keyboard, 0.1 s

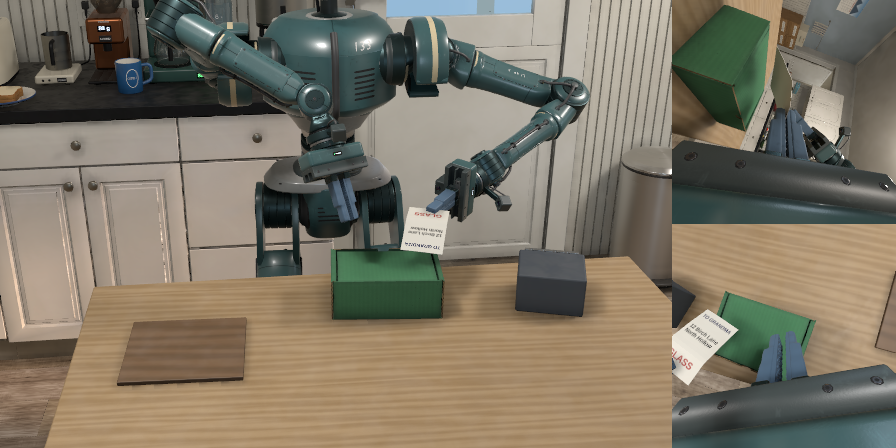R 16 614 1420, 27 85 -44, -85 0 -52, 7. L 179 649 1517, -60 10 -79, 1 -99 -14, 0. Base. Camera 1655, 0 41 91, 100 1 0

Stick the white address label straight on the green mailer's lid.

R> d4 s11 x7 L> a12 s6 q2 z4
